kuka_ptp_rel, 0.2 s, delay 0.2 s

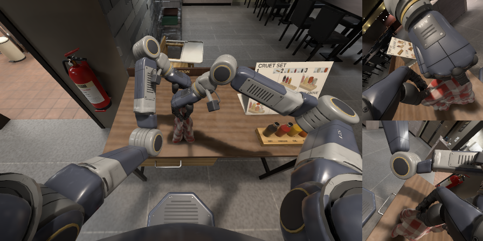R joints 33 81 -77 100 96 -70 -22, 421 -3 1035, 0 0 -100, 7 100 0, 0, tips 15 34 125, 25 47 125, 7 49 126, -10 43 55, -22 42 51. L joints -21 58 15 72 25 -115 -60, 527 -3 1035, 0 0 -100, -7 100 0, 0, tips 19 -38 124, 22 -53 126, 8 -51 125, -10 -43 56, -22 -42 51. Torso joints 601. Base. Head 0 54. Camera 107 0 1452, 58 0 -81, 0 -100 0

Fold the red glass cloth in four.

R: PTP_REL {A1 -2.21, A2 -1.18, A3 -1.65, A4 -0.99, A5 -2.20, A6 1.85, A7 0.94}
L: PTP_REL {A1 1.45, A2 -1.93, A3 0.41, A4 0.58, A5 0.25, A6 0.13, A7 -2.14}
